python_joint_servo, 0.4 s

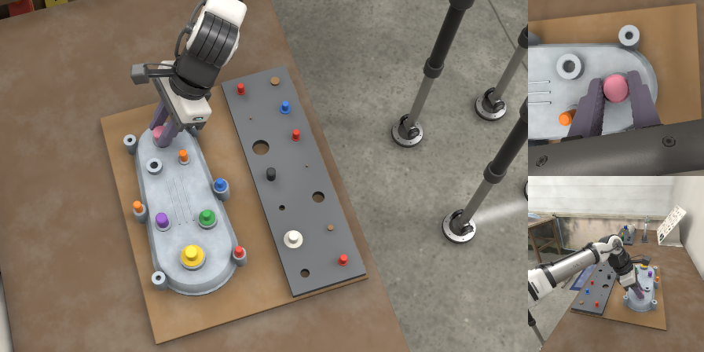R joints 47 90 -85 102 68 -75 -128, 858 46 69, 51 5 -86, 8 -100 0, 24. Torso joints 560. Base. Camera 885 650 1134, -14 -39 -91, -93 36 -1
arm.servo_j([0.815, 1.575, -1.478, 1.776, 1.178, -1.318, -2.226])
arm.gripper.move(0.024)
torso.move(0.560)
base.move(0.000, 0.000, 0.000)

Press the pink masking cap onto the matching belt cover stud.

arm.servo_j([0.816, 1.576, -1.475, 1.778, 1.175, -1.323, -2.218])
arm.gripper.move(0.011)
torso.move(0.559)
